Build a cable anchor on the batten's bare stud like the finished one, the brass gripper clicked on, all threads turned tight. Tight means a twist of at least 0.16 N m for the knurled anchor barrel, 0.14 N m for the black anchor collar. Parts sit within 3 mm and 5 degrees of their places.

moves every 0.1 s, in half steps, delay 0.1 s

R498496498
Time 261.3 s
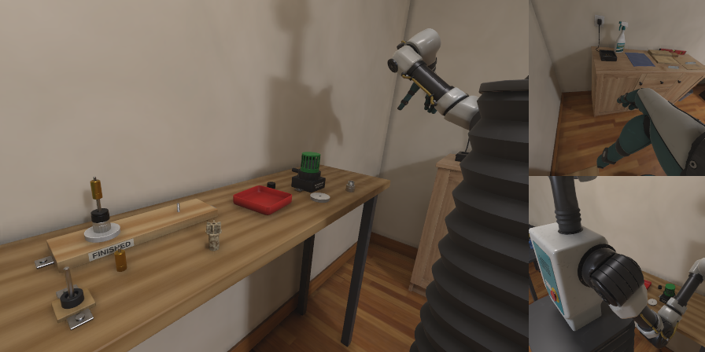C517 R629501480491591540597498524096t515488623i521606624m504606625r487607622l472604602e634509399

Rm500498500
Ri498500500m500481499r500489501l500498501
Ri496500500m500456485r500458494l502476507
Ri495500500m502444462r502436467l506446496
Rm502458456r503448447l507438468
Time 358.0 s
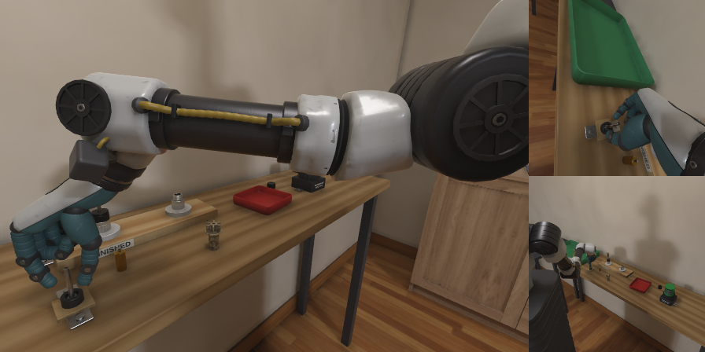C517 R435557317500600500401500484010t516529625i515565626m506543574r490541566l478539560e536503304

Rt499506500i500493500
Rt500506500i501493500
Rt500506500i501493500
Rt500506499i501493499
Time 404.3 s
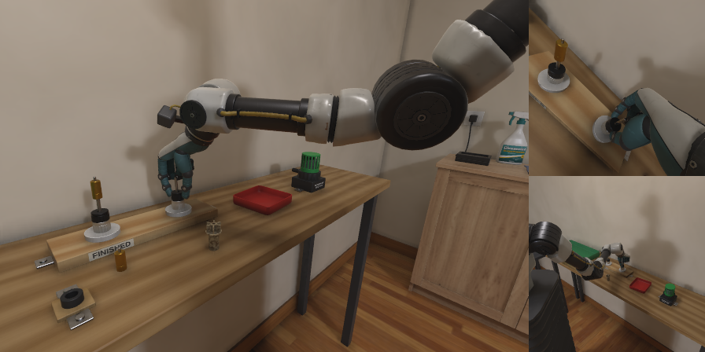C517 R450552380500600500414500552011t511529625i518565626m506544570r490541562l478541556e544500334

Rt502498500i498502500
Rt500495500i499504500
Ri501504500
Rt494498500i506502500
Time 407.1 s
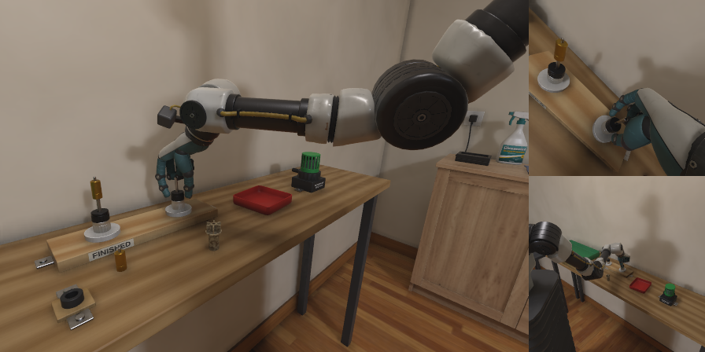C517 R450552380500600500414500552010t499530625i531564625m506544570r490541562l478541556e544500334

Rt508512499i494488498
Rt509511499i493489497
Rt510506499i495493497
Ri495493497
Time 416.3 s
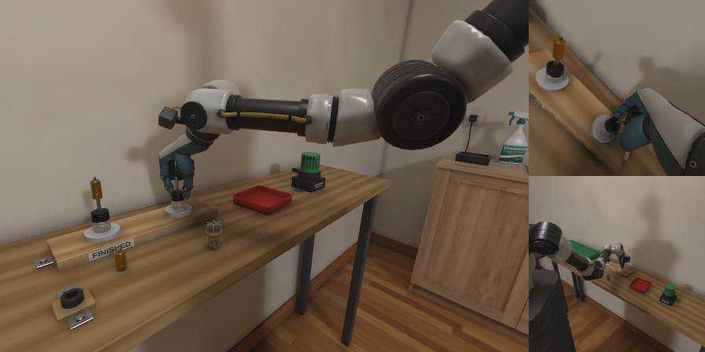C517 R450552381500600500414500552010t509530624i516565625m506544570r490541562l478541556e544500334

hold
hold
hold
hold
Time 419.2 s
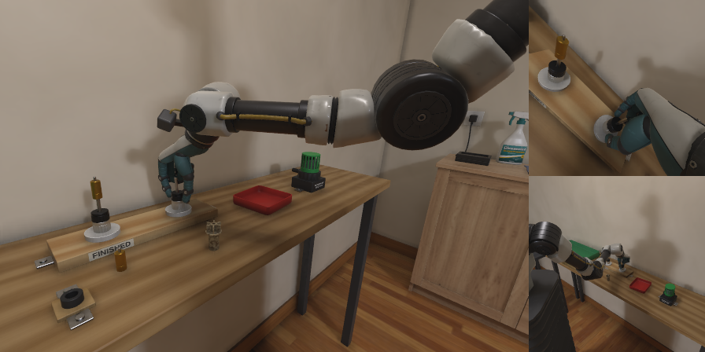C517 R450553380500600500414500552021t515521625i515572625m506543574r490540566l479539560e544500334

R502490498
R502492498
hold
hold
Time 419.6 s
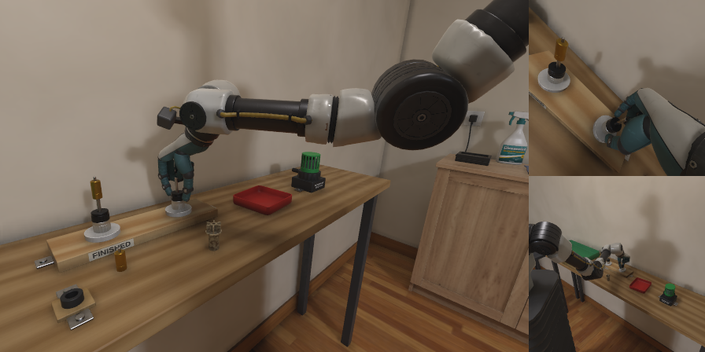C517 R450552380500600500414500552021t515521625i515572625m506543574r490540566l479539560e544500334

R502496498
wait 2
Rt500506500i500495500
hold
Rt500506500
Rt500506500i500495500
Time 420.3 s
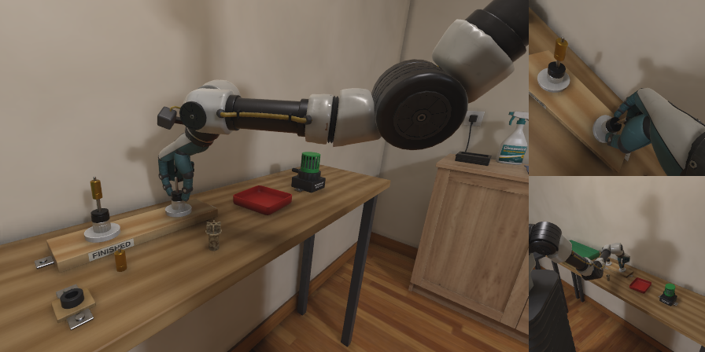C517 R450552380500600500414500552014t515526625i515568625m506543574r490540566l479539560e544500334

Rt500505500i500495500
Rt500500499i500498500
Rt501505498i501496499r500500499l500500499
Rt501510497i501491497m500500497r500500497l500500497
Rt501514496i502487496l501500497
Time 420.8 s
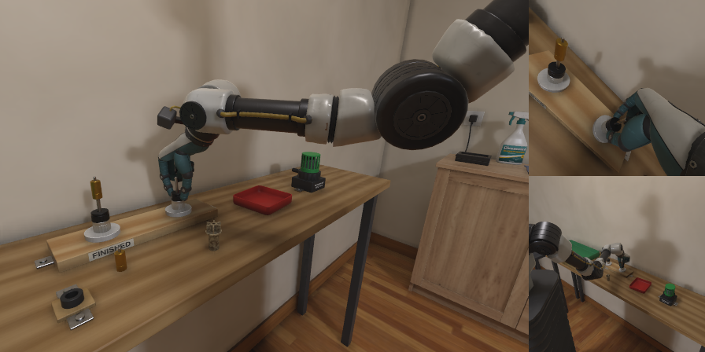C517 R450552380500600500414500552011t515528624i515566626m506543574r490540566l479539559e544500334

Rm500500497r500500497
Rm500500497r500500497l501501497
Rm500500497
Rm500500497r500500497
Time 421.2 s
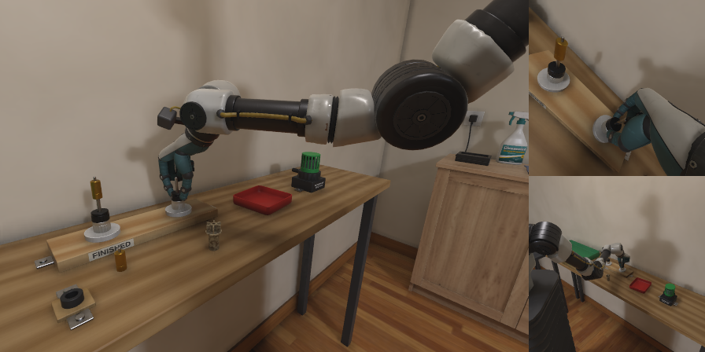C517 R450552380500600500414500552010t515529624i516565625m507543570r490540562l479540556e544500334

Rm500500497r500501497l500500498
hold
Rm500500497r500501497l500500498
hold
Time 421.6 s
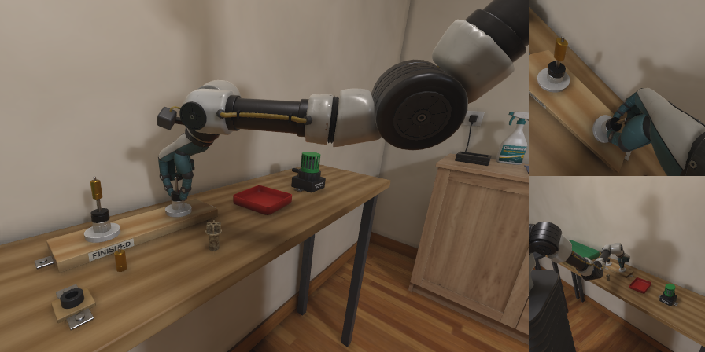C517 R450552380500600500414500552010t515529624i516565625m507543566r490541558l479540553e544500334

hold
R502494498500506500500m500501498r500501499l500501499
R502494498500520500500
R502494498500530500500
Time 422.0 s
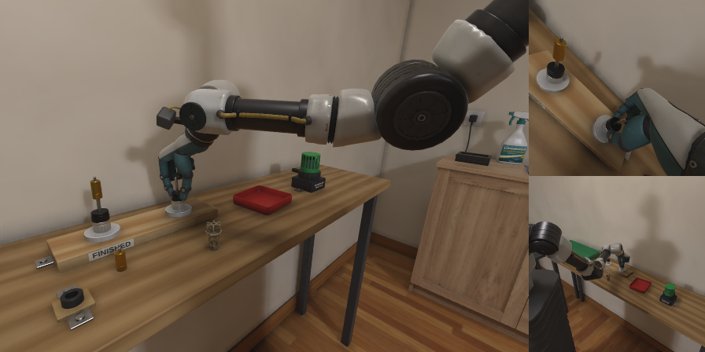C517 R450552380500600499417500556010t514529624i516565625m507544563r490542557l478541552e543500333

R502494498502534500500m500501499r499501499l500501499
R502494498502534500500
R502496498500534500500t504513497
R502496498500530500500
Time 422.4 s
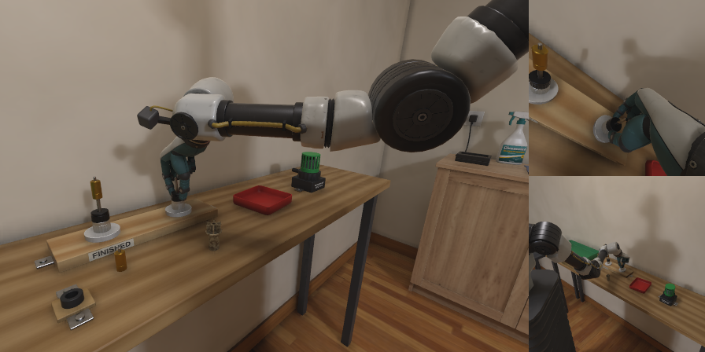C517 R450552380499600500432500573011t511529624i516565625m507545563r490543556l478542551e541500330

R504496498500522500500t507513497
R504496498500492500500
R504496500
hold
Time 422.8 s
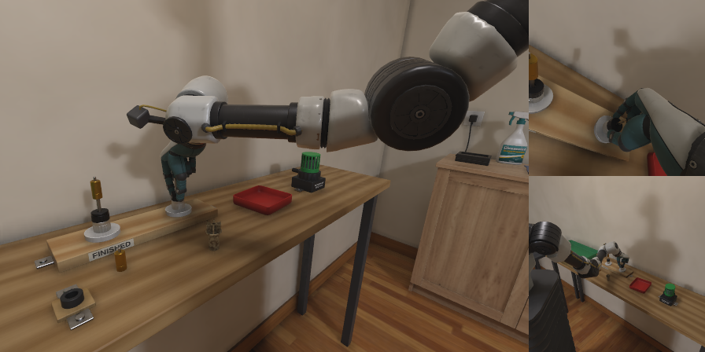C517 R449552380499600499433500575011t515529624i516565625m507545563r489543556l478542551e540500329

hold
hold
R502496498500500500500t501508498i500493498
Rt500501500i500499500
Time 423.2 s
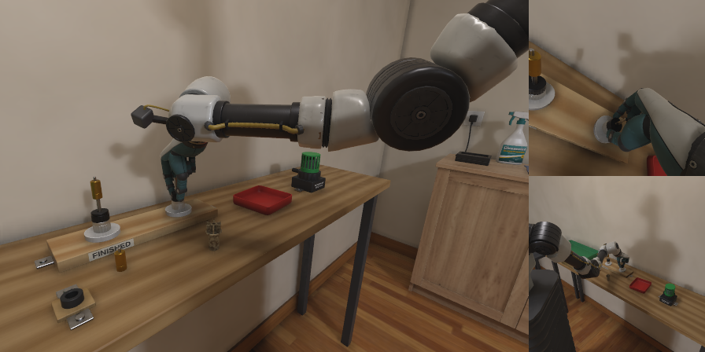C517 R449552380499600499433500574011t515529624i516565625m507545563r489543556l478542551e540500329

R502496498t500498500i500502500
Rt501496500i501504500
Rt501496500i500504500
hold
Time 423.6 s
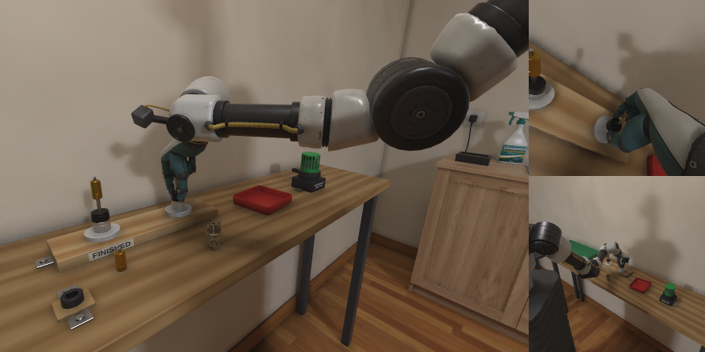C517 R450552380499600499433500574016t515526624i517569625m507545563r489543556l478542551e540500329

Rt500497500i499501500m500499504r500500503l501499503
Rm500498507r500499504l500499503
Ri499501500m500499508r500498507l501498506
Rm500500507l500499504
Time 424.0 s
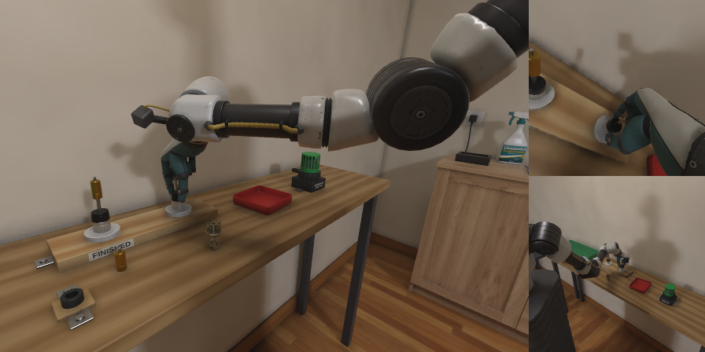C517 R450552380499600499433500574019t515523624i516570625m507543569r490541560l478541554e540500329

Rr500501503l500500503
Rr500500502l500500502
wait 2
Rr500499501
R502496498500498500500l501499501
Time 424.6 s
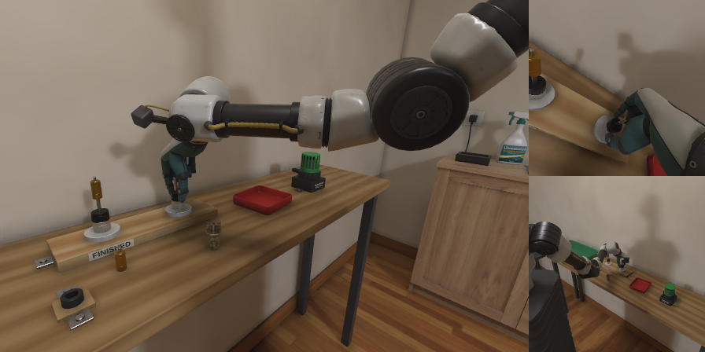C517 R450552380499600499433500574019t515523624i515571625m507544573r490541564l478540558e540500329

R504496498500496500500
hold
R504496500
Rm499500501r500500501
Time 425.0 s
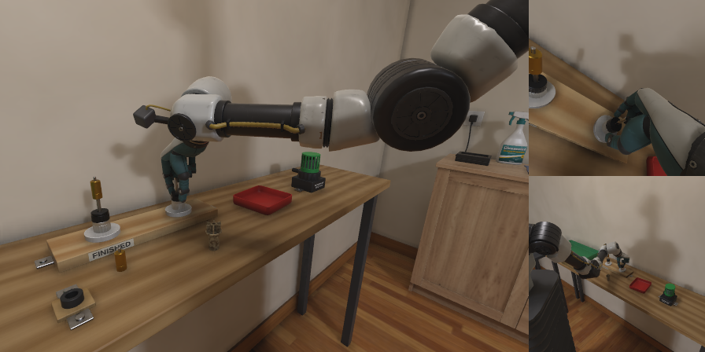C517 R450552380499600499432500573020t515523624i515571625m507544573r490540565l479539559e541500330

hold
hold
Rm500500501
hold
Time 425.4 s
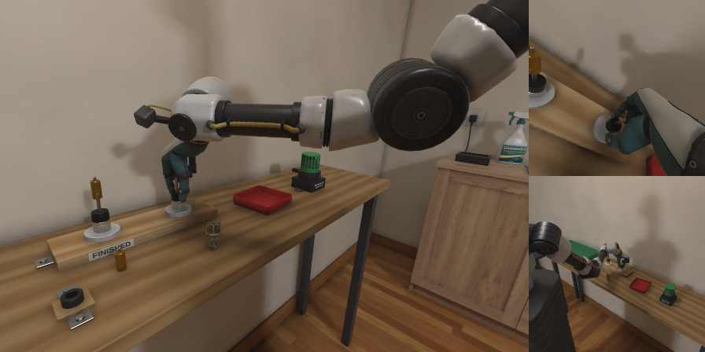C517 R450552380499600499432500573019t515523624i515571625m506544574r490540566l479539559e541500330

hold
Rt500505500i500495500
hold
Rt500505500i500495500
Rt500504500i500495500
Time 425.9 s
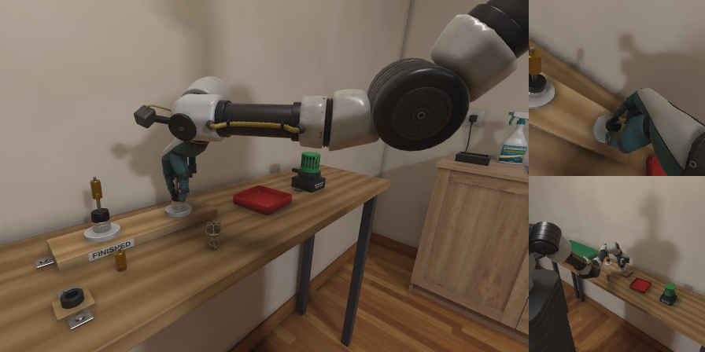C517 R450552380499600499432500573014t515527624i515567626m506544574r490540566l479539559e541500330

Rt499500500i500499500
Rt500504499i500495499m500500499
Rt500509497i501490497m500500497r500500497l500501498
Rt501513496i502487496l501500497
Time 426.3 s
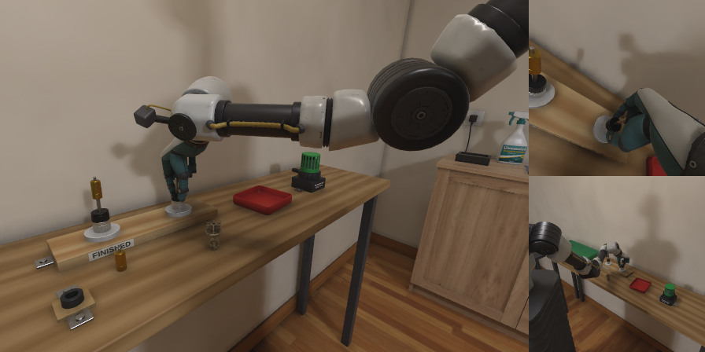C517 R450552380499600499432500573012t515528624i515566626m506544573r490540565l479539559e541500330

Rm500500497r500500497l501501497
Rt501512497i502487496m500500497r500500497l501501498
Rm500500497l501501498
Rm500500497r500500497l500500498
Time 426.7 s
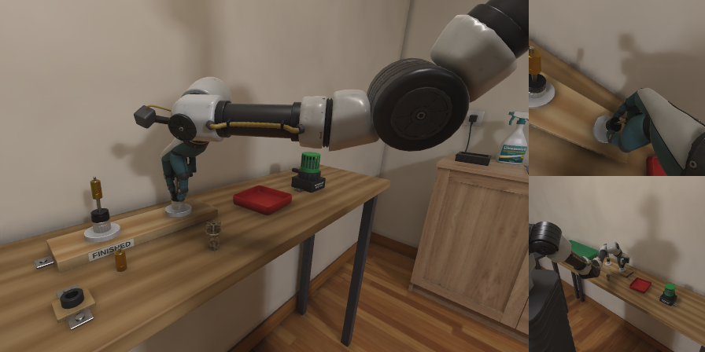C517 R450552380499600499432500573011t516529624i516565625m506544569r490540561l479540555e541500330

Rm500500497l500500498
Rm500500497r500501497l500500498
hold
Rm500500497r500501498l500501498
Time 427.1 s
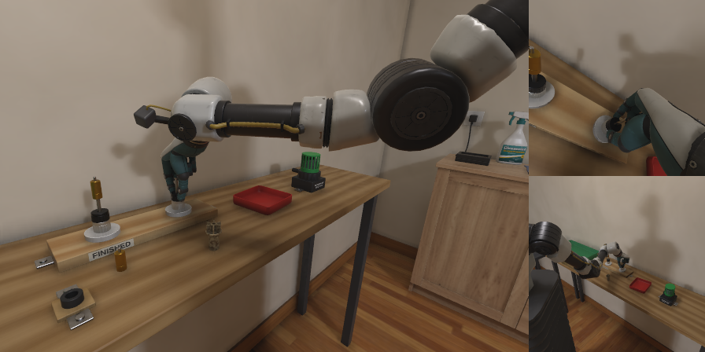C517 R450552380499600499432500573011t516529624i516565625m506544566r490541558l479540553e541500330

hold
hold
R502494496500502500500m500501498r500501499l500501499
R502496496500510500500
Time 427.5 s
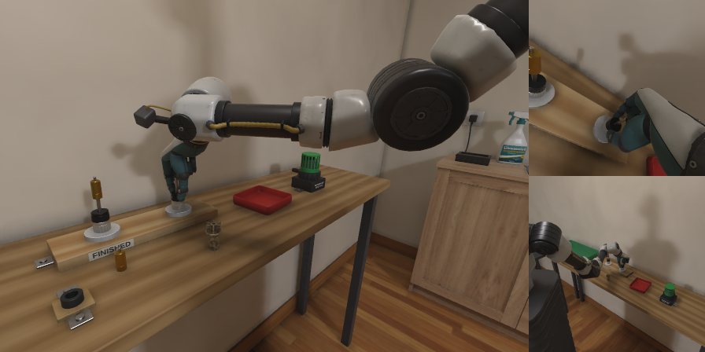C517 R450552380499600499432500573011t516529624i516565625m506544563r490541557l478541552e541500330

R502496498500518500500
R502494498502522500500r500501499
R502494498502522500500
R502496498500522500500
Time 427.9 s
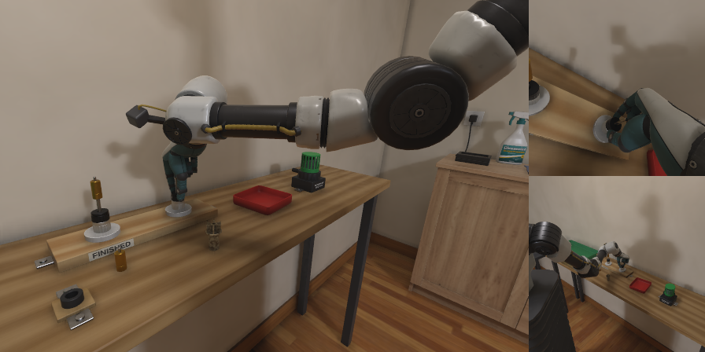C517 R450552380499600500442500582011t514529624i516565625m506545562r490542556l478542551e539499328

R502496498500520500500
R502496498500520500500
R502494498500522500500
R502494498500520500500t505512497r499501500
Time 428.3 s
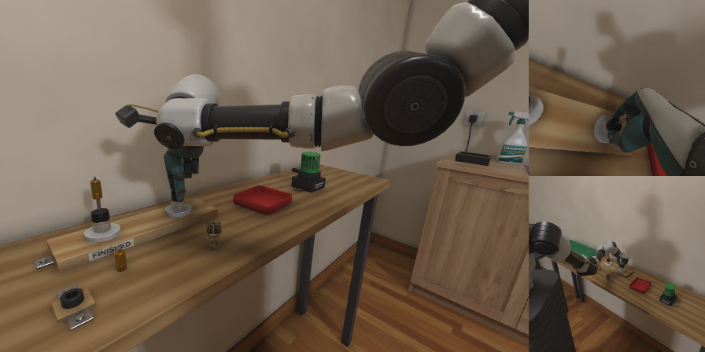C517 R450552380499600499456500590011t512529624i516565625m506545562r490542556l478542551e536498326

R504496498500514500500
R502496498502510500500
R502494498500508500500t507512497i501488497
R502494498500508500500
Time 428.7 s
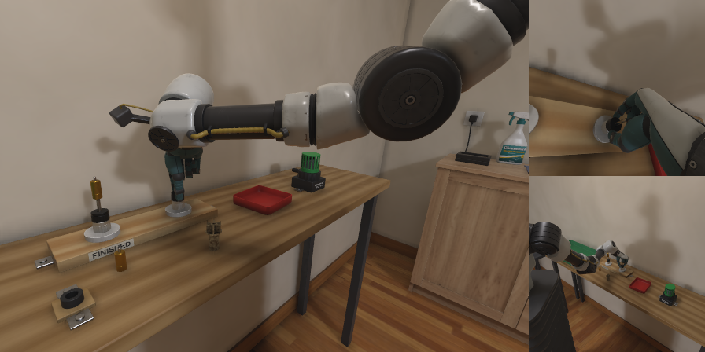C517 R450552380499600500462500592011t512529624i516565625m506545562r490543556l478542551e534497325

R502496498500508500500
R502496498500498500500
hold
Rt508513497
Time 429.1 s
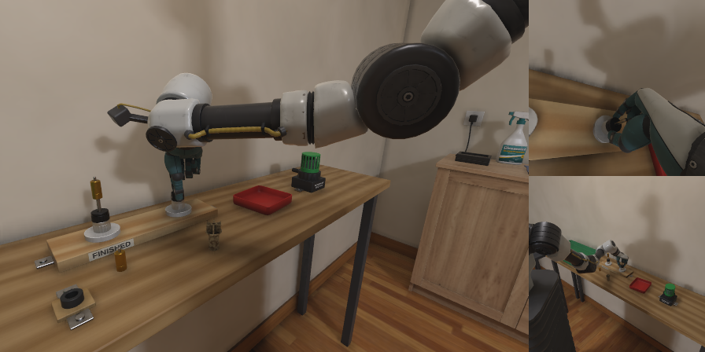C517 R450552381499600499462500592011t513529624i516565625m506545562r490543556l478542551e534496326

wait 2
Rt504507498i500494498
Rt500501500i500499500
Rt500498500i500502500
Rt500496500i500504500
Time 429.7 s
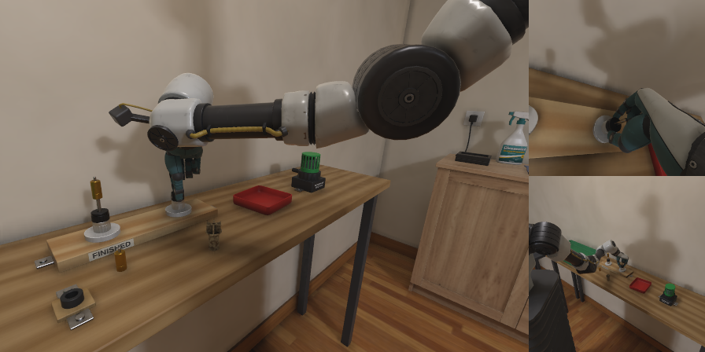C517 R450552381499600499462500592013t512527624i516566625m506545562r490543556l478542551e534496326

Ri500504500
hold
Rt501498500m500499505r500498503l501498502
Rt502499500m500498507r500499503l500499503
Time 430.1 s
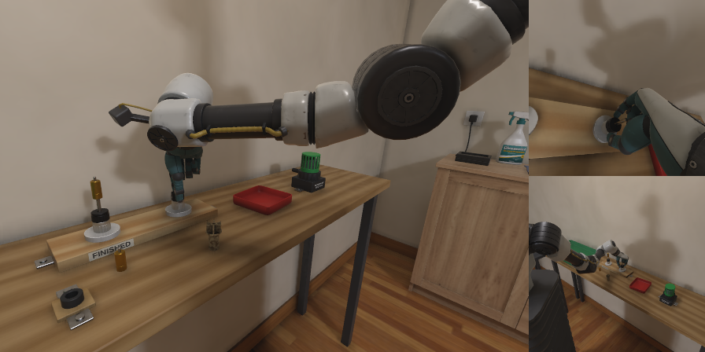C517 R450552381499600499462500592018t513524624i516569625m506545563r490543557l478541551e534496326

Ri499501500m500499509r500498507l501498506
Rm500500506r500500504l500499504
Rm500500505r500499503
Rm500500502r500500502l500500502
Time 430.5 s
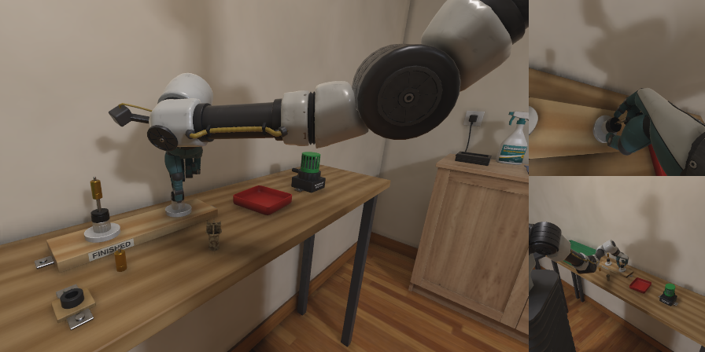C517 R450552381499600499462500592018t515524624i515571625m506543572r490541562l478539557e534496325

Rm500500502
Rr500500502
Rt501504500i500495500r500499503l501500502
hold
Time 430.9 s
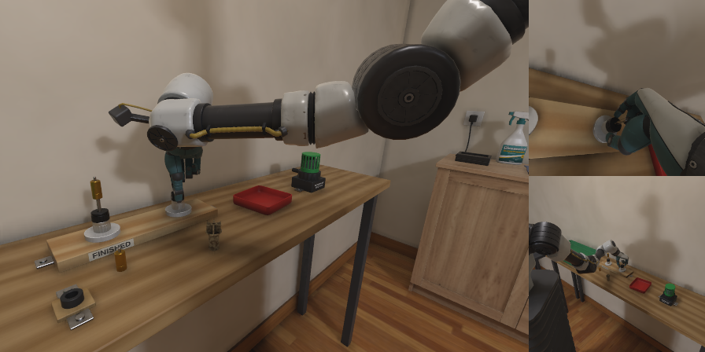C517 R450552381499600499462500592017t515524624i515570625m506543574r490541565l478539558e534496325

Ri500495500
Rt500503500i500495500
Rt500499500i500498499
Rt500504499i500494498m500500499r500500499l500500499
Rt500508498i501491497m500500497r500500497l500500497
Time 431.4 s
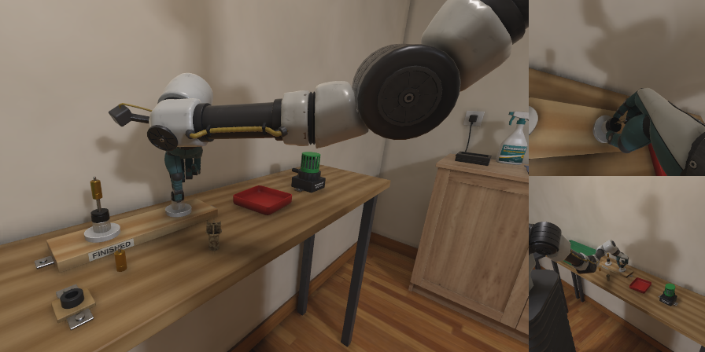C517 R450552381499600499462500592013t515526624i515566625m506543574r490540566l479539560e534496326

Rt501509498l501500497
Rt501509498i502491498m500500497r500500497
Rm500500497r500500497l501501498
Ri501491498m500500497l501500498
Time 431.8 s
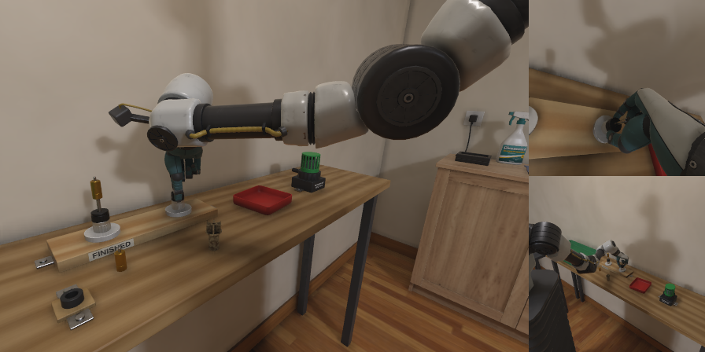C517 R450552381499600499462500592011t515528624i516565625m507543571r490540563l479539557e534496326

Rm500500497r500500497l500500498
Rm500500497r500500497l500500498
hold
Rm500500497r500501497l500501498
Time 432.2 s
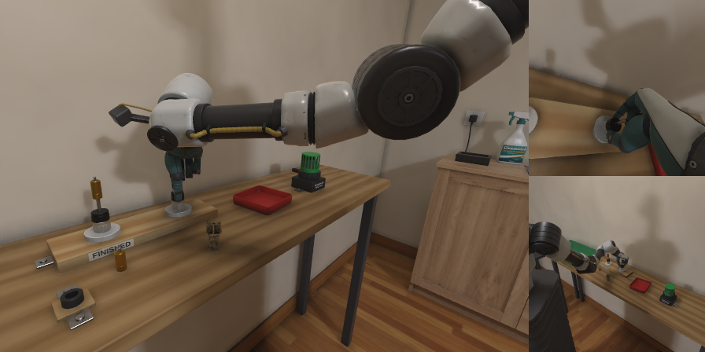C517 R450552381499600499462500592011t515528624i515565625m507543567r490540560l479540554e534496325

hold
hold
Rm500501498r500501499l500501498
hold
hold
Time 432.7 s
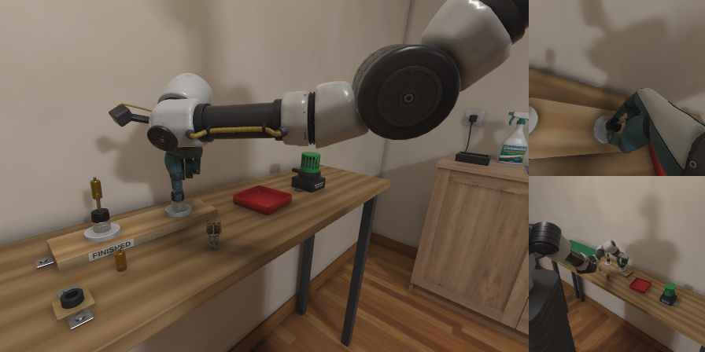C517 R450552381499600499462500592012t515528624i515565625m507544564r490541557l478541552e534496325

Rm500501499r500501499
hold
hold
Rt501506498i501494498m500499501r500499501l500500501
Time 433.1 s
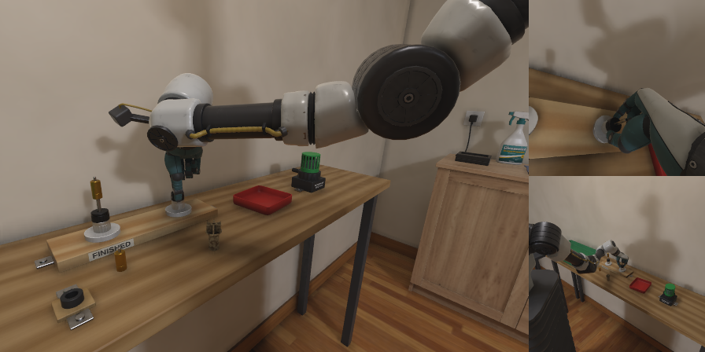C517 R450552381499600499462500592012t515528624i515565625m507545562r490542556l478542551e534496325

Rt500496500i500504500m500499503r500499502
Rt498495500i501505500r500499503l500499502
Rt493497500i506503500m500500503r500500503l501499502
Rt487501500i512498500m500500502l501499502
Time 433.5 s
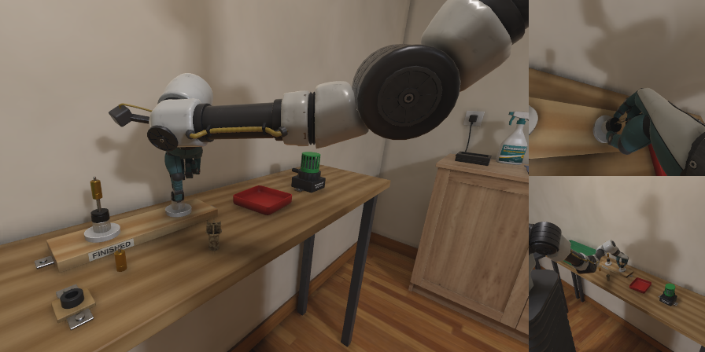C517 R450552381499600499462500592017t514524624i516569625m507544565r490541559l478541552e534496325

Rt485506500i515494500m500500502r500500502
Rt489508500i511492500m500500502l500500501
Rt497509500i503492499r500500502l500500501
Rt505511499i496490498l500500501
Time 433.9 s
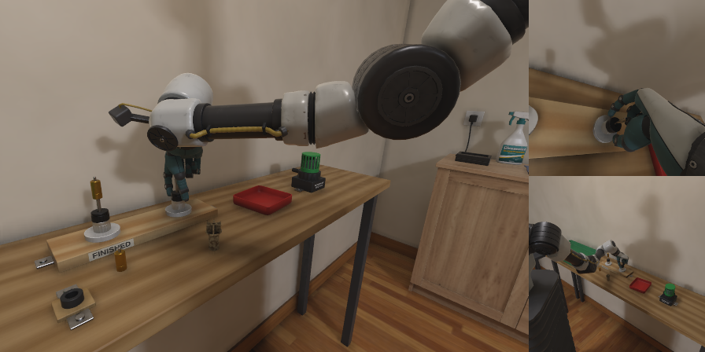C517 R450552381499600499462500592009t498530624i532562625m507544568r490541561l478540554e534496325

Rt509512499i493488497m500500501
Rt510507500i495492498
Rl500500501
Rt509506499i495493497
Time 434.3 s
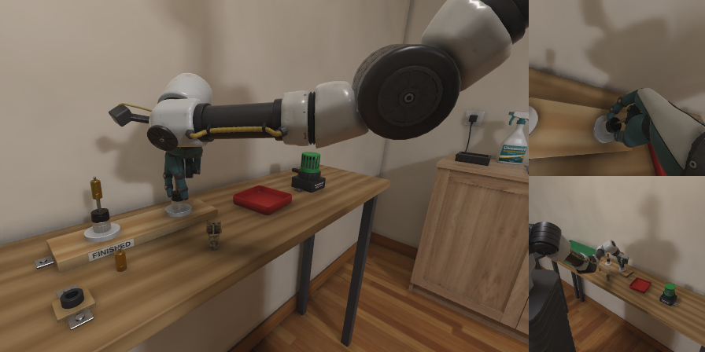C517 R450552381499600499462500592003t501534624i528558625m507544569r490541562l478540555e534496326

Rt510506498r500499501
Rt511506498i494493497m500500501
Ri494493497
Rt512507498i494493497
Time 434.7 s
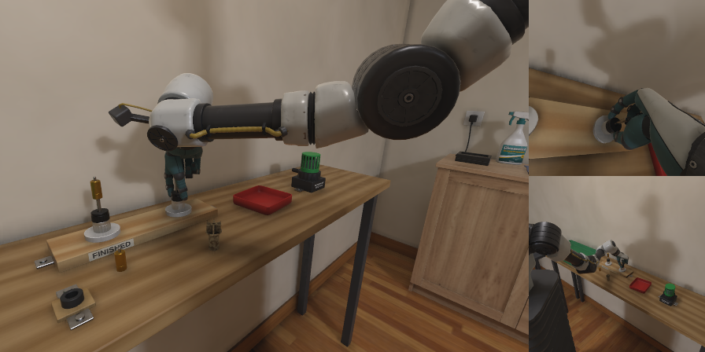C517 R450552381499600499462500592005t503532623i525560625m507544569r490540563l478540556e534496325

Rt513508498i495493497
Ri496492497
Rt507497501i498503500
Rt505494501i499505500
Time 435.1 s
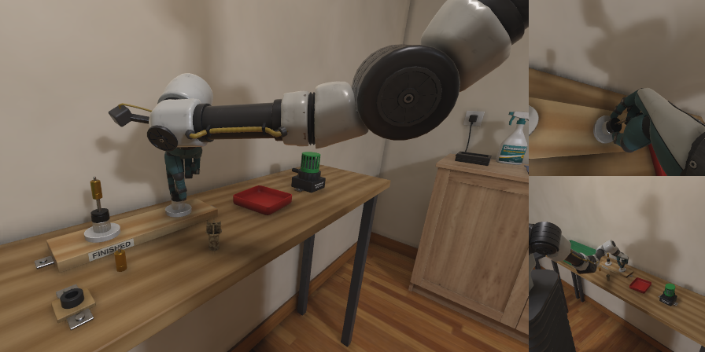C517 R450552381499600499461500592008t505531623i520563625m507544570r490540563l478540556e534497326

Rt503494501i501505500
Rt498497500i503502500
Rt493501500i507499500
Rt490505500i510495500
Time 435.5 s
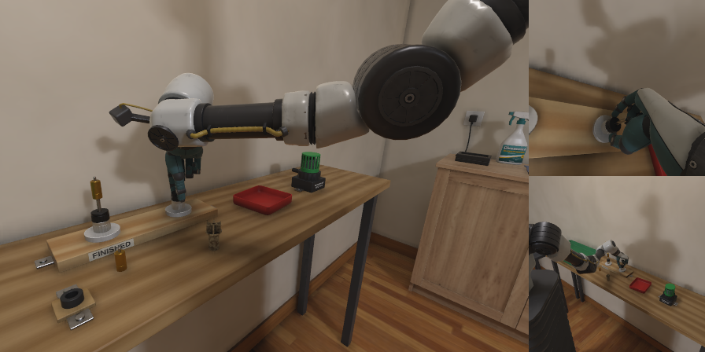C517 R450552381499600499462500592016t506525624i523568625m507544570r490540563l478540556e534496325

Rt491506500i510494500
Rt496507500i504493499
Rt503509499i497491498
Rt508511499i493489497
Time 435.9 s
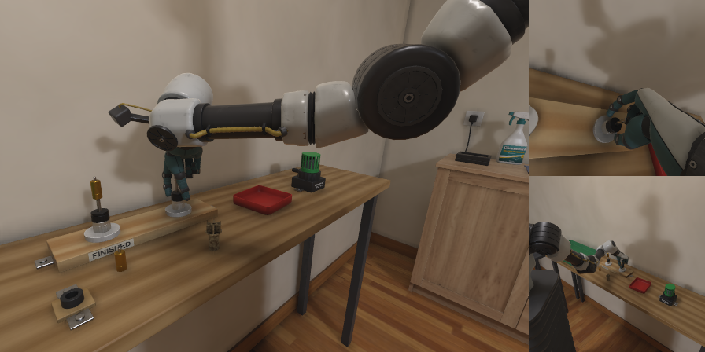C517 R450552381499600499462500592006t498532624i532561625m507544570r490540563l478540556e534496325

Rt511508500
hold
Rt509506500i496493498
hold
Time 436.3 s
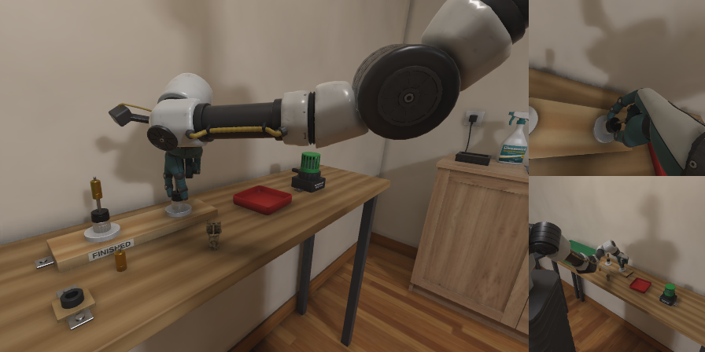C517 R450552381499600499462500592003t502534624i529559625m507544570r490540563l478540556e534496326

Rt509506499i495493498
Ri495493497
Rt510506498
Ri496493497
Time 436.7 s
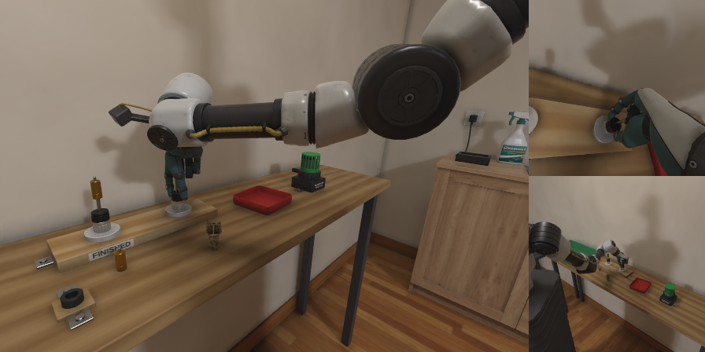C517 R450552381499600499462500592004t502533624i526560625m507544570r490540563l478540556e534496326

hold
Rt503498500i499502500
Rt501496501i500504500
Rt500495501i502505500
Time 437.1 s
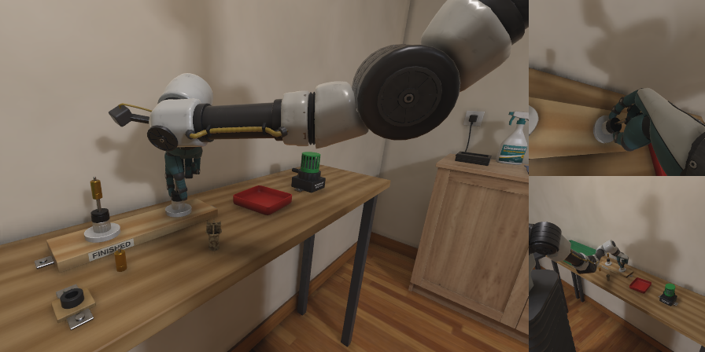C517 R450552381499600499462500592007t503531623i525562625m507544570r490540563l478540556e534496326

Rt499497501i503503500
Rt497500500i504500500
Rt495502500i504498500
Rt495504500i505496500
